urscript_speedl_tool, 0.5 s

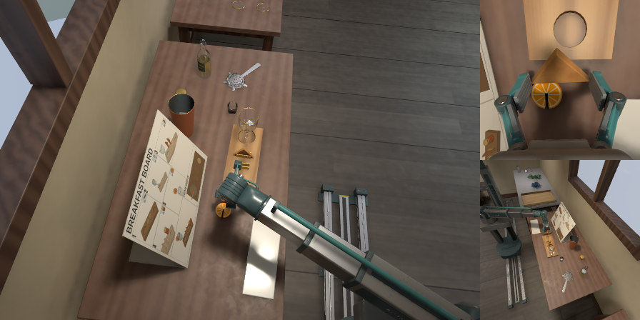R 22 1178 543, 1 95 32, 99 2 -12, 77. Base. Camera 2046, 3 86 51, 100 -4 0

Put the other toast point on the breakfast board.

speedl(in_tool([0.178, 0.023, 0.079, -0.05, 0.64, -0.01]), a=5)
rq_move(63)
set_base([0.000, 0.000, 0.000])
